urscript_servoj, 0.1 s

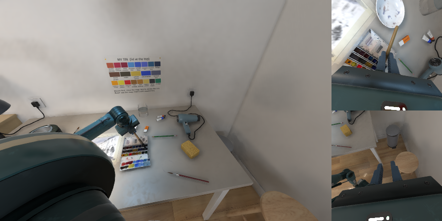R joints 1 39 38 127 78 -102 152, 384 -365 243, 57 42 -70, 65 -76 8, 23. L joints -18 56 20 117 44 -83 86, 389 486 99, 38 21 -90, 90 -31 31, 8. Torso joints 368. Base. Head 35 33. Camera 102 51 566, 69 48 -55, 57 -82 0
servoj([0.0190, 0.6850, 0.6644, 2.2122, 1.3544, -1.7754, 2.6454]) # right
rq_move(202) # right
servoj([-0.3055, 0.9814, 0.3406, 2.0426, 0.7629, -1.4502, 1.4926]) # left
rq_move(236) # left
set_torso([0.368])
set_base([0.000, 0.000, 0.0000])
set_head([0.6070, 0.5795])

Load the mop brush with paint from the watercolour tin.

servoj([0.0196, 0.6853, 0.6636, 2.2121, 1.3541, -1.7753, 2.6459]) # right
servoj([-0.3203, 0.9793, 0.3508, 2.0406, 0.7615, -1.4476, 1.4815]) # left
rq_move(255) # left
set_base([0.000, 0.000, -0.0001])
set_head([0.6044, 0.5795])
